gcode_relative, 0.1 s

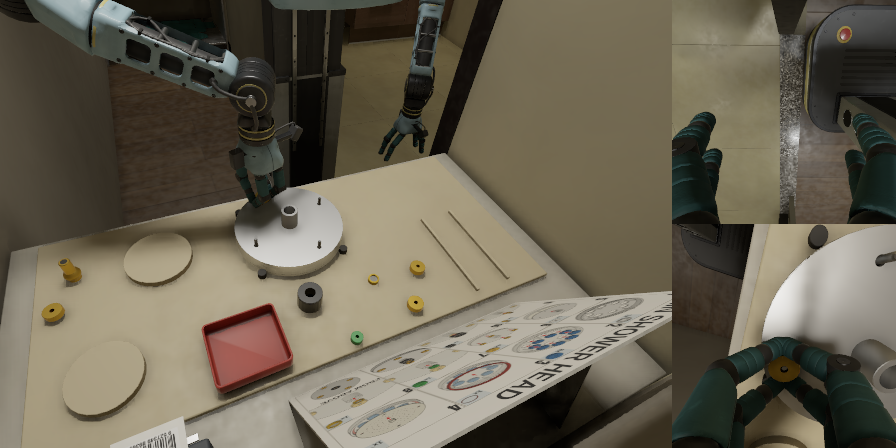R 287 -231 855, 0 0 -100, 95 31 0, 0, tips 19 -4 130, 19 2 130, -19 6 130, -19 -6 130. L 0 310 639, 0 0 -100, 0 -100 0, 112, tips 19 66 131, 19 -66 131, -19 -66 131, -19 66 131. Base. Camera 818 -359 1358, -60 33 -73, 41 91 8

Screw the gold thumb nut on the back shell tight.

T1 G91 G1 X0.6 Y0.2 Z0.0 A0.1 B-0.2 C-12.6 S0.0
